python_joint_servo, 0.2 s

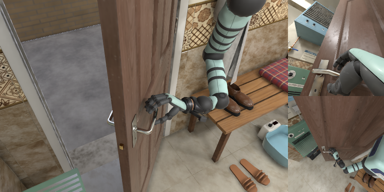R joints -147 -33 117 71 20 25, -14 342 1021, 0 96 -29, 32 28 91, 47, tips 15 15 124, 23 77 125, 5 77 125, -14 78 121, -35 78 110. Torso joints 333. Base. Camera -457 656 1664, 60 -37 -71, -52 -86 1
arm.servo_j([-2.565, -0.581, 2.037, 1.236, 0.358, 0.436])
arm.gripper.move(0.047)
arm.move_thumb(0.015, 0.015, 0.124)
arm.move_index(0.023, 0.077, 0.125)
arm.move_middle(0.005, 0.077, 0.125)
arm.move_ring(-0.014, 0.078, 0.121)
arm.move_little(-0.035, 0.078, 0.110)
torso.move(0.333)
base.move(0.000, 0.000, 0.000)

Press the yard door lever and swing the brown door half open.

arm.servo_j([-2.719, -0.598, 2.061, 1.390, 0.339, 0.434])
arm.move_thumb(0.015, 0.016, 0.124)
arm.move_index(0.024, 0.077, 0.125)
arm.move_ring(-0.013, 0.078, 0.121)
